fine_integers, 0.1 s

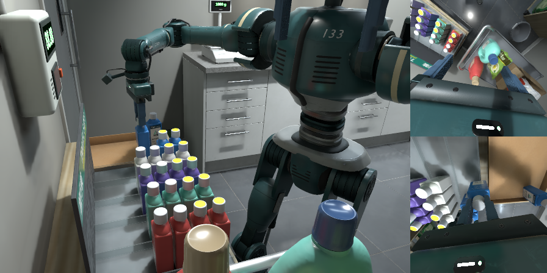R 378 -379 169, 0 0 -100, -28 -96 0, 26. L 438 199 479, 0 0 -100, 0 100 0, 110. Base. Camera 834 409 529, -61 -67 -42, -74 67 1
37837,-37945,16882,31079,-4391,16,2582,43782,19870,47936,-10,31405,5,11000,0,0,0

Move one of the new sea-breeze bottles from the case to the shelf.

38637,-34522,15953,31095,-4798,88,1663,43775,19885,47936,-10,31405,-5,11000,-3,-4,0
